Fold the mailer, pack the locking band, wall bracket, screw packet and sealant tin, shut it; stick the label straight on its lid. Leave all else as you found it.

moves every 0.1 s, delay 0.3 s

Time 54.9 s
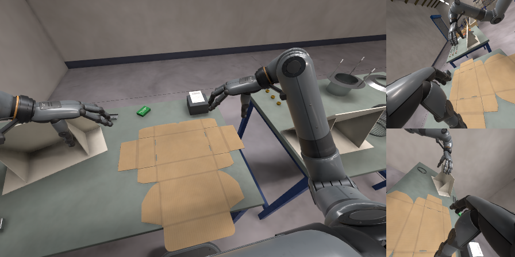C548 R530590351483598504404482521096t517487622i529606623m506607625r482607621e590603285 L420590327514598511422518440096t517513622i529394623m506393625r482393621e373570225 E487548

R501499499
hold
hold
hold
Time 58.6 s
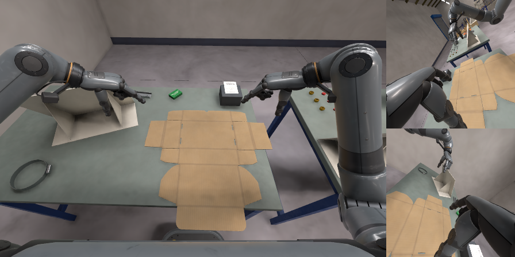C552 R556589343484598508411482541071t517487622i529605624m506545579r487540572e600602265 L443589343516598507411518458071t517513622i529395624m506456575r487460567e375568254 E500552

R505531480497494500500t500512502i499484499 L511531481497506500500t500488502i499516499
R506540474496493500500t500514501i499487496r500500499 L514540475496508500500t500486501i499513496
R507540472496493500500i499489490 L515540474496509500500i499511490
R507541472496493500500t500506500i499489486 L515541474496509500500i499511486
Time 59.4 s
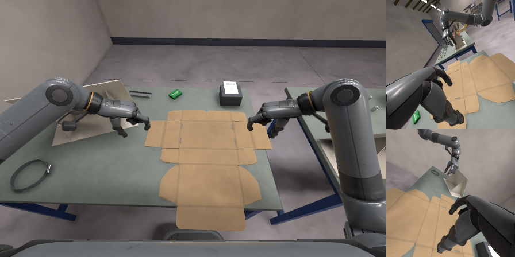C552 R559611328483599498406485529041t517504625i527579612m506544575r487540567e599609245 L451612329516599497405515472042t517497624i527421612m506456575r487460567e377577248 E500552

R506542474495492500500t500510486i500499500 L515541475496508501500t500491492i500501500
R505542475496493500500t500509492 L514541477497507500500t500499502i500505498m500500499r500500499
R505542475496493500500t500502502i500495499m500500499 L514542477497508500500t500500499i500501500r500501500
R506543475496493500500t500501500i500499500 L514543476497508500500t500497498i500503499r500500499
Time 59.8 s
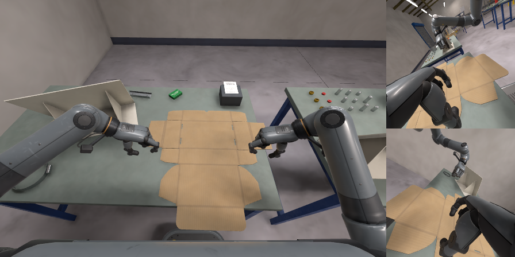C552 R562630315484598490403487519029t517513612i526573609m506544575r487540567e598611233 L457630317515598489402513484027t517484609i526427609m506456575r487460567e379583247 E500552

R506543477497494499500t500502499i500498500 L513543478497507500500t501487495i499509497m500500498r500500498
R504540481498495499500t501511495i500493497m500500498r500500498 L511539482497506500500t500497499i500498500m500500501r500499500
R502535486498496500500t500503499i500502501m500500501r500501500 L508535487498504500500r500500501
R500530492i500504501r500500501 L505530493499502501500
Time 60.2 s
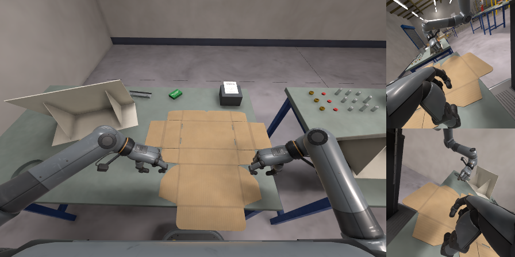C552 R565649304486597483401487510024t517517609i526570608m506544574r487540567e597611225 L463649307513598482401512495022t517481608i526430608m506456574r487460566e383591246 E500552

R499524498r500500501 L502524498i500498501
R499514500 L501514500
R499505500t500499500
hold
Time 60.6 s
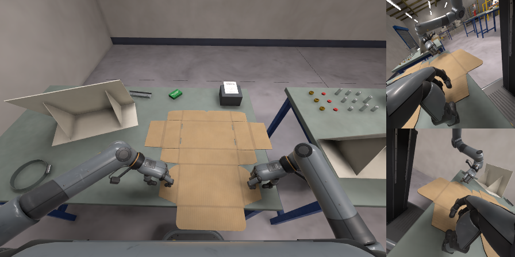C552 R565664299487597480401488505019t517522608i526571609m506544575r487540567e596611224 L467664301511597479401512500021t517479607i526428609m506456575r487460567e387597246 E500552

Rt499498502 Lt500501502
L501503500
R495503500 L504503499t499502502
R491503500t499498503 L509503499
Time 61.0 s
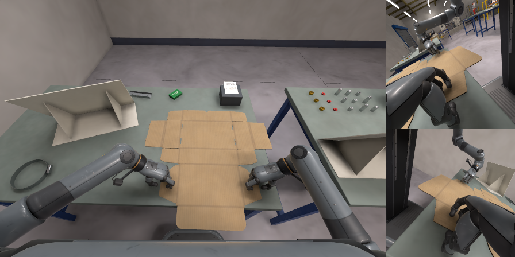C552 R565665300488597480401489505020t518522606i526572609m506544575r487540567e596612224 L467665302511597480401511500020t518479606i526428609m506456575r487460567e388597247 E500552

R488503500 L512503500
R487504500t499498502 L512503500
R489504500t499499502 L509503499t499500502
Lt498498501
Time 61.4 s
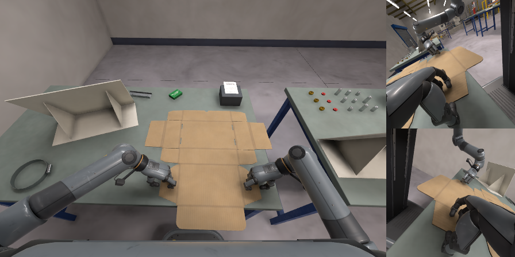C552 R563665300488597481401489505022t518520608i526572609m506544575r487540567e595612225 L469665302510597480401510500022t518480607i526428609m506456575r487460567e389598248 E500552

Rt499504500
L506505499t498495500
Rt499506499 L505504499
R496499499t499508499 L504498498t498493499
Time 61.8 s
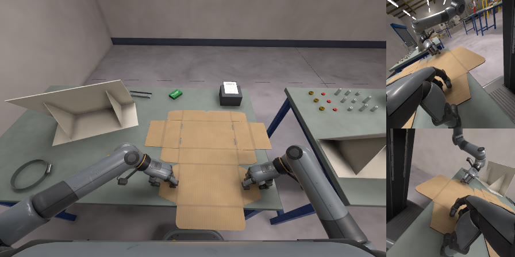C552 R562664300489598481401490506026t518515609i526572609m506544575r487540567e595612225 L470665303510598480400510500026t518484609i526428609m506456575r487460567e389598248 E500552

R498491499t499509499e498501499 L503490498499501497500t498492499
R497483500t500510498e499500499 L504483499t499491498
R494480500t500510497e500499500 L505480499t500490497
R491481499t501511497 L508480499t501489497
R489483500t501512496 L511483499t501489496
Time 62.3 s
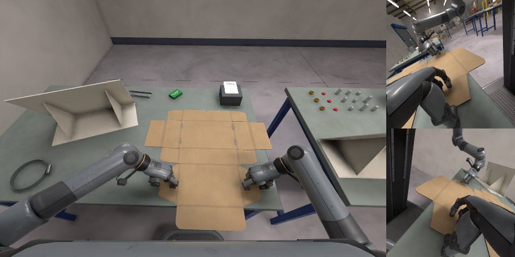C552 R562662299488597480401489506026t516516609i526572609m506544575r487540567e595612223 L470662301511597479401511500026t516484609i526428609m506456575r487460567e388597247 E500552

R488486501t502512496 L513486499t502489496
R487488501t502512497 L513487499t502488497
R498492500 L502492499
R513499499 L487499500t502491499
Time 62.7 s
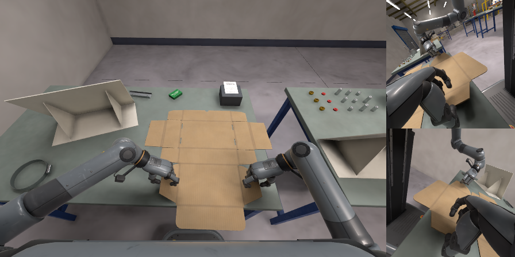C552 R559655299488597480401489506024t516518608i526572609m506544575r487540567e595612223 L473655302511597480401511500025t516483608i526428609m506456575r487460567e387596249 E500552

R521517499t500502501 L478516501t501498501
R520535499t500494502 L478535500t500505502
R513530500t500493502 L486531500t499507502
R505512500t500494501
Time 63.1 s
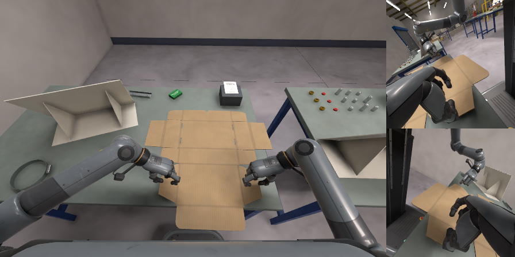C552 R562653299487597480401488505014t518528605i526572609m506544575r487540567e596611223 L471653301512597479401512500014t518472605i526428609m506456575r487460567e386594247 E500552

L499502500
Lt500502500
R499499500 L501500500t500501500
R493501501 L508500501
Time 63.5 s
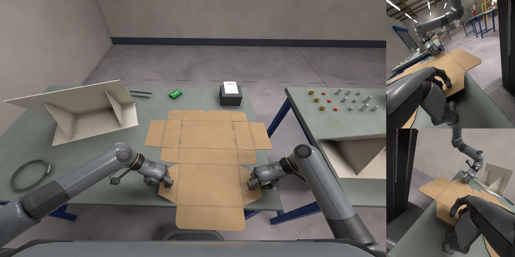C552 R566663299487597480401487505021t518521607i526572609m506544575r487540567e596611223 L466663301512597479401512500020t517478607i526428609m506456575r487460567e387596245 E500552

R485501502 L515500501
R484492501497500500500 L516492501497500501500
R487481501493500500500 L513481500493501501500
R483476501492497501500e507498515 L517476499492503499500
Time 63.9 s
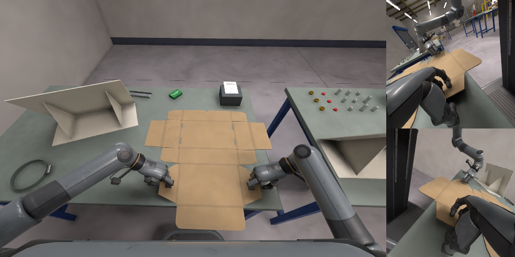C552 R564663299487597480401488506021t517521607i526572609m506544575r487540567e595612224 L468663302512597479401512500021t517479607i526428609m506456575r487460567e388597247 E500552

R475475500492493502500e510495520 L524476499493507498500
R471481499493489504500e512493524 L529482497494511497500
R470488498495486506500e509494527 L531487496494513495500
R472494498496486506500t499501500e505497527 L529494496495515494500
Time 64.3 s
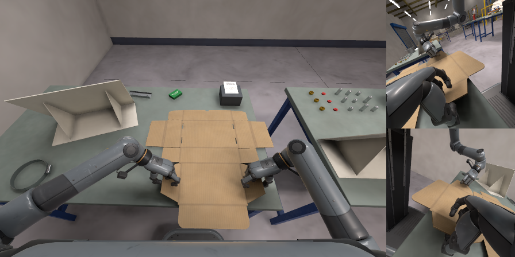C552 R556655299487595471401488504022t517520608i526572609m506544575r487540567e598611230 L475655301511595470401513502022t517480608i526428609m506456575r487460567e391598254 E500552

R472497498498485506500t499502500e502497527 L527498496497516494500
R474502497499485506500e497500525 L526502496499515494500
R475507497500485507500e494501523 L525506496500515493500t500497499
R477512497500485507500t500504498e494500524 L522512496500516493500
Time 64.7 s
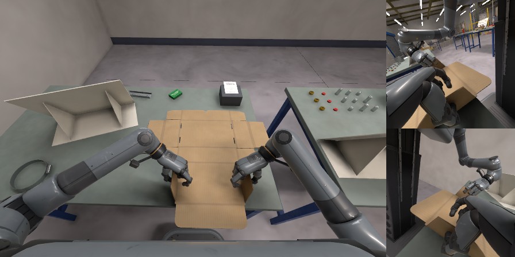C552 R544650298487591461403480484023t517519608i526572609m506544575r487540567e600609242 L488650299510591460405520522022t517480608i526428609m506456575r487460567e401603265 E500552

R480516498500485507500e491501523 L520516496500515494500t499498499
R484520498500485506500e489501522 L516520496500515494500t499498499
R489521497500485506500e492499522 L512521496500515494500
R496497498501490504500t499501500e505491517 L503497498500510496500
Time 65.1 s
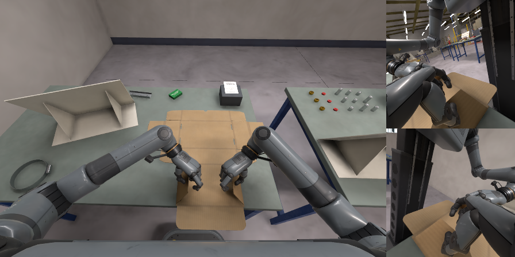C552 R533654297488590457412471462021t517521607i526572609m506544575r487540567e597609253 L498654298509590457415530543022t518480608i526428609m506456575r487460567e412606273 E500552

R504466500e520480510 L493466501
R516454500t499500501e526477501 L481455502
R527459500500502500500t500499501e528476496 L471459502500498500500
R529476509500508498500t500498501e527474497 L471476512501493502500t500501501
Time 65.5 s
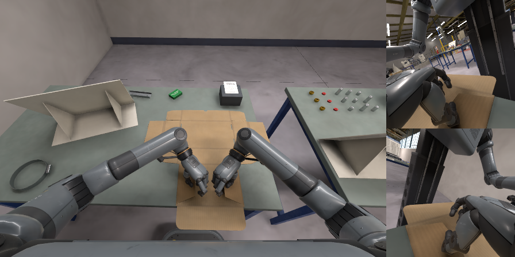C552 R530655295490589456422465447020t517522607i526572609m506544575r487540567e599605259 L501655296508589455426535557020t517478607i526428609m506456575r487460567e416606276 E500552

R524494521501514496500e518480497 L478494523502486504500
R522503528503517495500 L481503528503483505500
R521505528503518495500 L481505529503482505500
R520505526504518495500 L482505528504482505500
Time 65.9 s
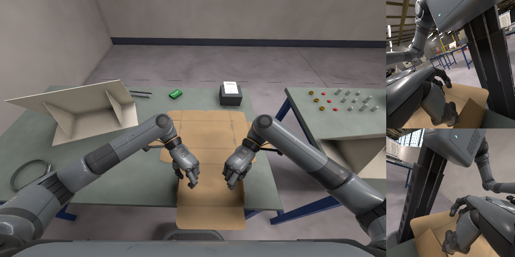C552 R540641299488590458418468453020t517522608i526572609m506544575r487540567e610595259 L491641301510590458421533552021t517479607i526428609m506456575r487460567e406601275 E500552

R519504526504518494500e504498493 L482505527504482505500
R520504527504518494500e502500493 L482505527504482505500
R520505527504518495500 L482505528504482505500
R520505527504518495500 L482505529504482506500
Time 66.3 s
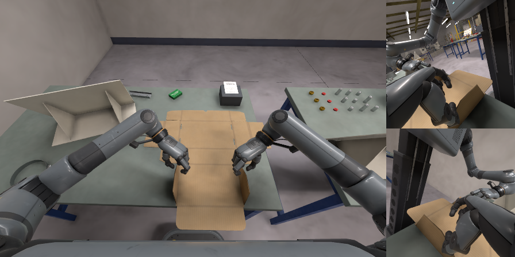C552 R549644311485593467406476476021t517521608i526572609m506544575r487540567e612593256 L483644313513593466408524530021t517479608i526428609m506456575r487460567e400599271 E500552

R519505526504518494500 L483504528504482505500
R519505526504518494500 L483505527505482505500
R519505526504517495500 L482505527505483505500
R519510524503515496500 L482509525504485505500
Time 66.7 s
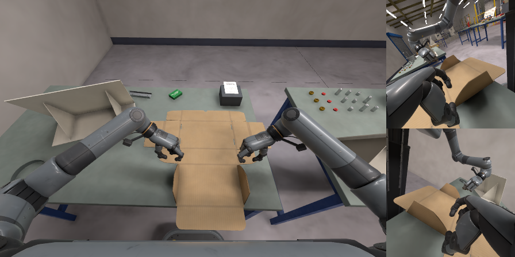C552 R558646323485596476401485502021t517521608i526572609m506544575r487540567e613592254 L475646326514596475401515504021t517479608i526428609m506456575r487460567e396597268 E500552

R519516520503513496500 L482517521503487504500
R517526512502508497500 L484527513502491502500
R514535503501503499500 L487535505
R508535500 L492535500
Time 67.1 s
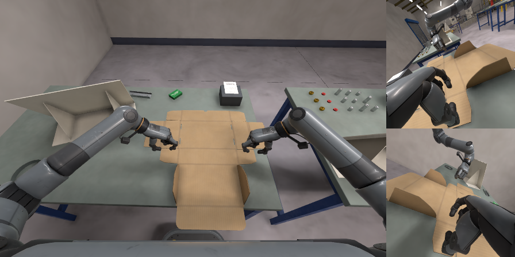C552 R567651336487598485404492528021t517521608i526572609m506544575r487540567e613592254 L466651339512598484403508478021t517479608i526428609m506456575r487460567e395596267 E500552

R501527500 L499527499
R495516500 L505516499
R491506499 L510506499e503501504
R488503499 L511503499
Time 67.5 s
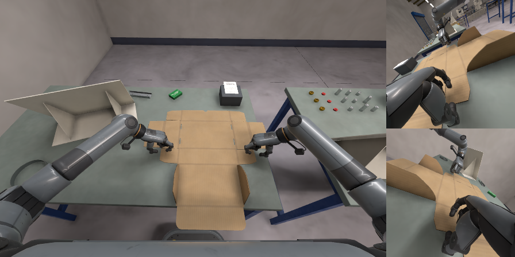C552 R571663337487598486405492530021t517521608i526572609m506544575r487540567e609597255 L462663340512598485403508475021t517479608i526428609m506456575r487460567e398600265 E500552

R488503500500500500500 L511502500
R490503500 L510502500
Rt501501500
Rt501502499
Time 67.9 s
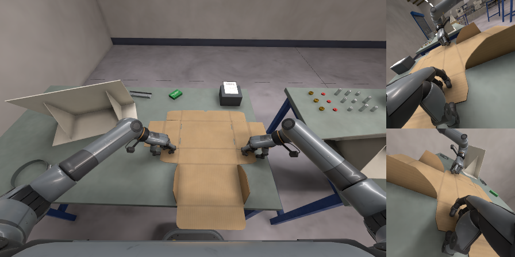C552 R568665338489598486405493530022t517520608i526572609m506544575r487540567e609598256 L465665341511598486403507475022t517480608i526428609m506456575r487460567e399600268 E500552

Rt502503499 L507504499t501497499
R493504499t502504499 L506504499t501496499
R487503492t502505499 L500503492
R479503484t502506499 L492502483t501495499
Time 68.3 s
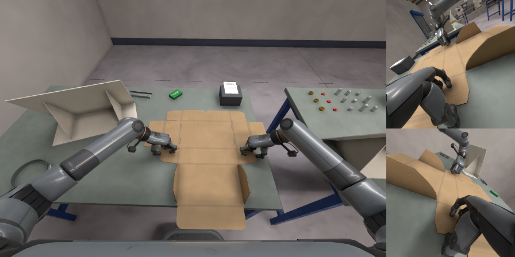C552 R568665338489599487405494530025t516517608i526572609m506544575r487540567e609598256 L466665341510599486403507476024t517482608i526428609m506456575r487460567e399600268 E500552

R474502479t503507499 L486502477t502494499
R474502477t503508498 L485502475t503494499
R474502477500499502500 L486502475499499499500t503493499
R475502478t504509498 L486502476499499499500t504493498
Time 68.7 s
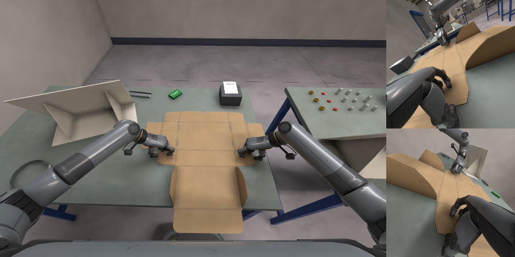C552 R563665332489599487405494530025t516517608i526572609m506544575r487540567e609598251 L461665335510599486403507476024t515482608i526428609m506456575r487460567e394599262 E500552

R475503479t504510498 L486503477t504492498
R475503479 L487503477499499498500
R480503484499500502500t504511497 L493503483t504492498
R487503492t504512497 L500503492t504491498
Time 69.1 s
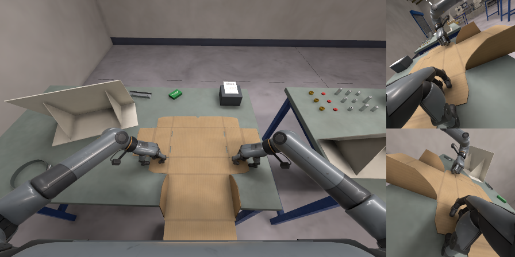C552 R555665324489599487404494529025t516517608i526572609m506544575r487540567e610598245 L452665326510599486403506475024t516482607i526428609m506456575r487460567e388596252 E500552

Rt505512498
hold
L506502498t504491499
R493496498499499502500 L506495498500499499500t504490499
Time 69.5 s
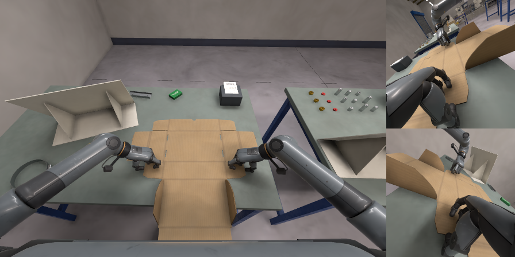C552 R552665321489599487404494529025t516517608i526572609m506544575r487540567e611599243 L449665322510599486404507475023t517481607i526428609m506456575r487460567e386594249 E500552

R494487498t504511499 L506486499500498499500
R493479500 L507479501
R491478499500500501500t503512498 L510478500t502489497
R489480499t502512498e505493503 L512479499
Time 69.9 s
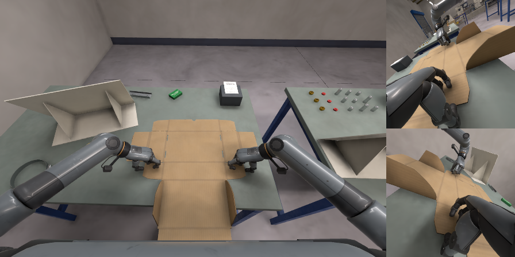C552 R551663320489598486404493527025t518517609i526572609m506544575r487540567e611598242 L449663321510599487404506473024t518482609i526428609m506456575r487460567e385593247 E500552

R487482499 L514482499
R485484499 L516485499
R484487500 L516487499t501490499
R497493500 L503492500
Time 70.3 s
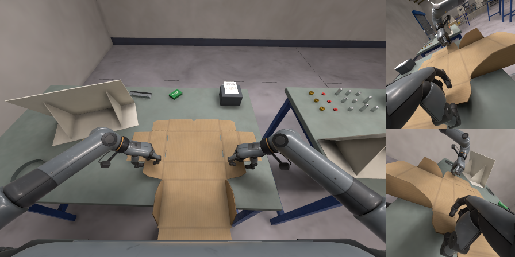C552 R549654321489598486404493527025t518517609i526572609m506544575r487540567e614595244 L452654322510599487404507473023t518481607i526428609m506456575r487460567e383590248 E500552

R514500500t500509499 L485500500t500492500
R521511500 L479511500
R516519500t498496500 L484520499t498504501
R511526499t498494501 L488525499t498507501
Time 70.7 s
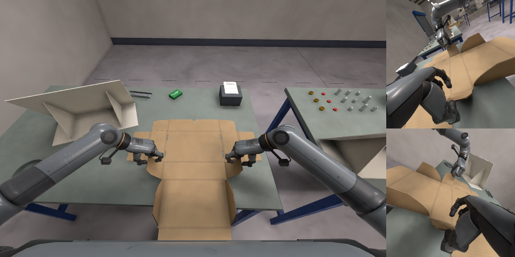C552 R549650320488598486404493527015t519527607i526572609m506544575r487540567e615593243 L452650322511598486404507473015t519473607i526428609m506456575r487460567e382589248 E500552

R511526500t499494501 L489526500t499507501
R508518501 L493519500
Rt500498500
hold
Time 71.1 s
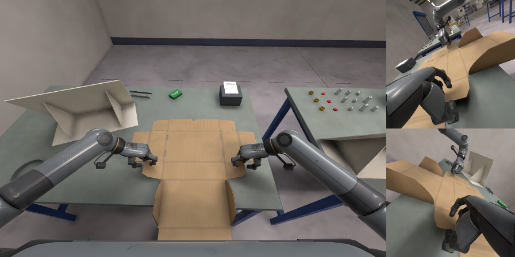C552 R555660320488598486404492527019t517523608i526572609m506544575r487540567e613595242 L446660321512598486404507473020t517478607i526428609m506456575r487460567e383591246 E500552

R500500499
L499500500
hold
R496502499 L502503499
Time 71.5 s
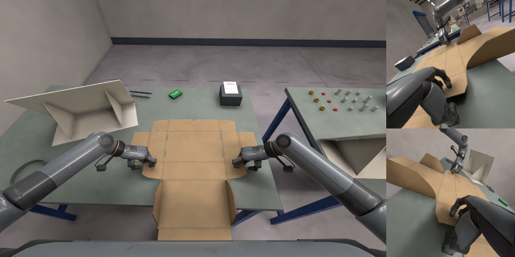C552 R555662320488598486404492527021t517521608i526572609m506544575r487540567e613596242 L445662321511598486404507473021t517479608i526428609m506456575r487460567e384592246 E500552

R492504498 L506506498
R490504499 L509505498
R490501500 L510501499
R491495500 L509494500
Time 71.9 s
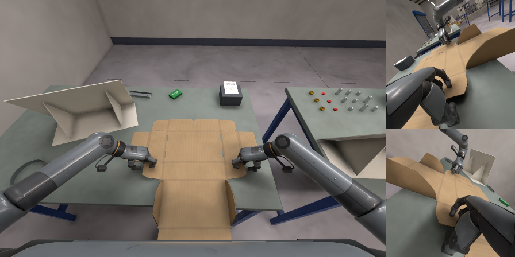C552 R553663320488598486404492527021t517521608i526572609m506544575r487540567e612596242 L447664321511598486404507473021t517479608i526428609m506456575r487460567e384592246 E500552

R491488500 L508487500
R492483500 L508482500
R493482500 L508481500
R483479500499503499500 L518478501499496500500
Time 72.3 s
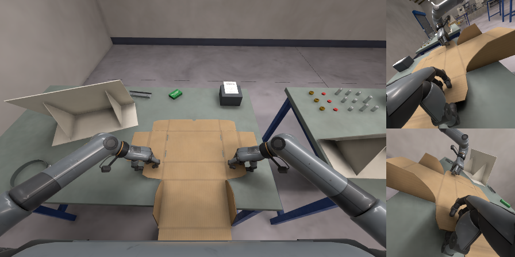C552 R550661320488598486404492527022t517520608i526572609m506544575r487540567e612597243 L450661321511598486404507473022t517480608i526428609m506456575r487460567e384593246 E500552

R470474502499507498500 L531475502498492501500
R460479503498512498500 L540479502497488502500
R456489503497516497500 L544489503497484503500
R459500503497518497500t500502499 L542500503497483504500
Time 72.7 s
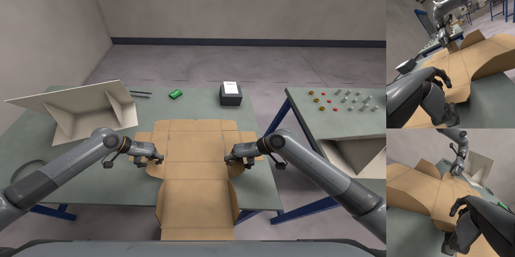C552 R542651320489598486406494532022t517520608i526572609m506544575r487540567e613596244 L458651321511598486406506467022t517480608i526428609m506456575r487460567e384591248 E500552

R463507504497518496500t500501499 L538508503497482504500
R468516503497517496500 L533516503498482504500
R471524503498518496500 L530524503498482504500
R477530502498517496500 L523529502498483504500
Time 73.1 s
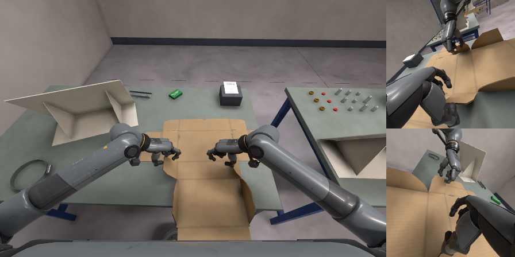C552 R524650322490598483417501555021t517521608i526572609m506544575r487540567e605603248 L476650323510598483417499445021t517480608i526428609m506456575r487460567e391599252 E500552

R484530501498515496500 L516530501498485504500
R494504502499510497500 L505505500499490503500
R505470503e501499501 L493470499
R517453502 L482454498
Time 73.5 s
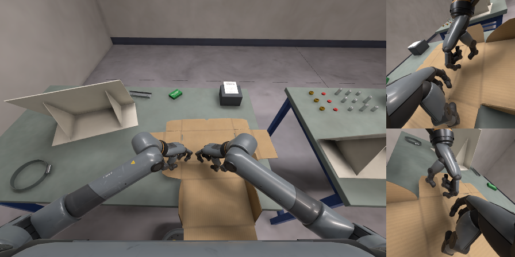C552 R514661323491598482433508574021t517521607i526572609m506544575r487540567e594613247 L486661324508598482434492426021t517479608i526428609m506456575r487460567e403610251 E500552

R525454501 L475454500
R527469514502497500500 L473469514502503500500
R526488532506493500500 L475488532506507500500
R524500545509491500500 L476500545509509500500
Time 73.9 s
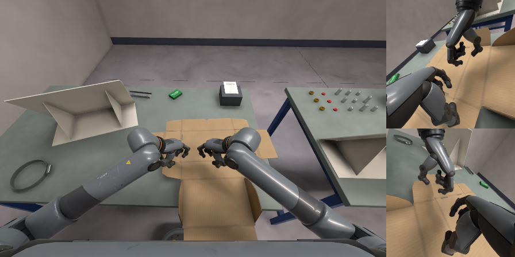C552 R520645324492598483436508576021t517521607i526572609m506544575r487540567e598610247 L480645324508598483437492423021t517479608i526428609m506456575r487460567e397606251 E500552

R524505549510490500500 L476505549510510500500
R523506548510490501500 L476506548510510499500
R523505548511490501500 L476505548511510499500
R523505547511491501500 L477505547511510499500
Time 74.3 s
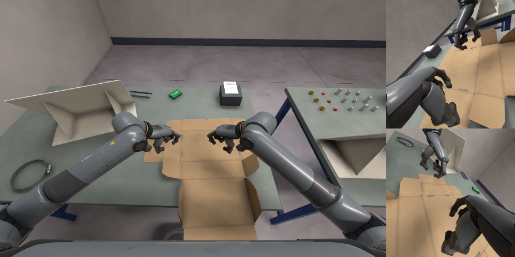C552 R531643341493600493427500568021t517521607i526572609m506544575r487540567e602605255 L469643341507600493427500431021t517479608i526428609m506456575r487460567e394600257 E500552

R524505547511491501500 L477505548511510499500
R524505548511490500500 L477505549511509500500
R523506548511490500500 L477506548511509500500
R523511543510491501500 L477510543510509500500
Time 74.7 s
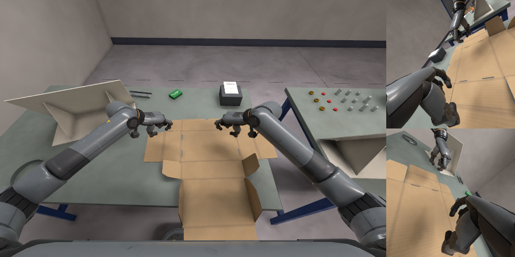C552 R541645363492599508418489556021t517521607i526572609m506544575r487540567e601601266 L459645363508599508418511445021t517479608i526428609m506456575r487460567e395596268 E500552

R522517535508493501500 L477516535508507500500
R519526521505496500500 L481527521505504500500
R515534507 L485535507503502500500
R509534500 L491534500
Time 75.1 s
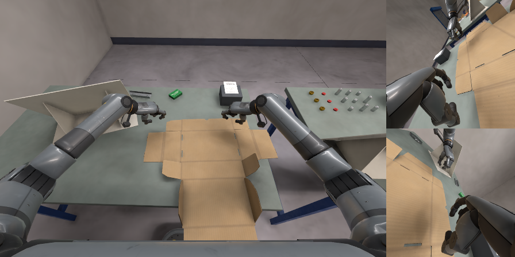C552 R551650382488597520411481542021t517521607i526572609m506544575r487540567e594597278 L449650382511597520411519457021t517479608i526428609m506456575r487460567e402594279 E500552

R502528499501500499500 L498527499
R495516499 L505516500
R491507499 L509506500
R488506499t501499502 L512504500
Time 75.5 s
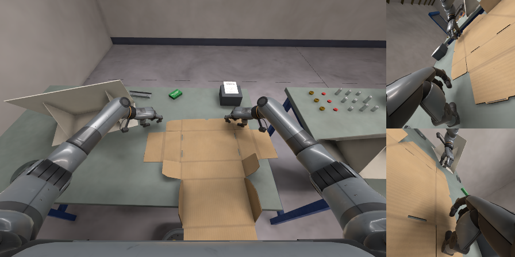C552 R555663385489597522411480540021t517521606i526572609m506544575r487540567e589599282 L445664384511597523411520460021t517479607i526428609m506456575r487460567e409597282 E500552

R488506500 L512504501
R491506500 L508504500t501501501
Rt502498502 L504504500
Rt502498503
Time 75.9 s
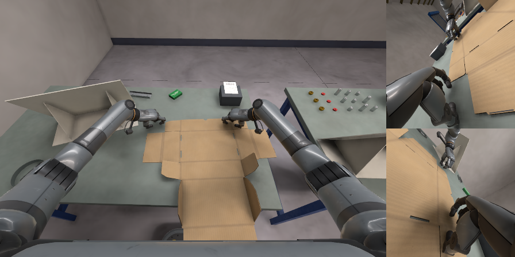C552 R550664385490597523410481540021t516521606i526572609m506544575r487540567e587600283 L449664385511597523411519460021t517479607i526428609m506456575r487460567e410598283 E500552

hold
R499506499t503498503 Lt501501501
R506500500 L503500499499499500500
R514492502499499501500 L505496498499498500500
R526490506500497501500 L508494497500497500500t501501501
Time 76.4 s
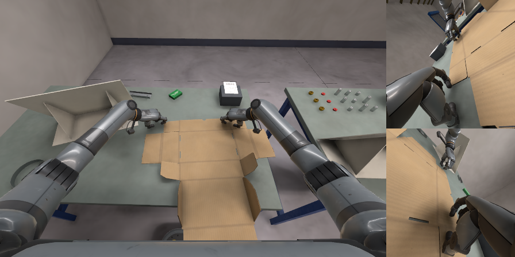C552 R550663385490597523410481540021t516520607i526572609m506544575r487540567e587600283 L450664385511597523411519460021t517479607i526428609m506456575r487460567e410598283 E500552

R535490508501496501500t499500499 L511493495501496499500
R537495506t499501498 L515497494500497499500
R535499505500499500500 L519500496t499499500
R522509503t499501499 L517506498t499499499
